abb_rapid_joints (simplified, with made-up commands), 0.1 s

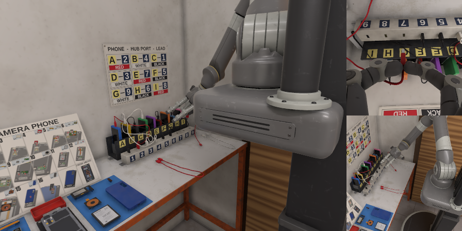R joints 69 52 32 113 -48 -7 -86, 584 -316 954, 60 1 -80, 6 100 6, 1, tips 0 -15 158, 30 126 155, 0 9 160, -30 125 157. Torso joints 904. Base. Camera -153 535 1267, 68 -68 -27, -72 -70 -4
MoveAbsJ [68.9,52.0,31.9,113.5,-48.2,-6.9,-85.9], v10, fine, tool0;
g_MoveTo 0.8;
Set_thumb [0.0,-14.8,157.6];
Set_index [30.3,126.1,155.3];
Set_middle [0.0,9.3,160.0];
Set_ring [-30.3,125.0,156.8];
Set_torso [904.4];
Set_base [0.0,0.0,0.0];

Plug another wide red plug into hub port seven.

MoveAbsJ [68.9,52.0,31.8,113.5,-48.1,-7.0,-85.9], v10, fine, tool0;
g_MoveTo 0.0;
Set_thumb [0.0,-1.7,149.6];
Set_index [30.3,126.1,155.5];
Set_middle [0.0,-12.1,145.8];
Set_ring [-30.3,126.4,155.2];
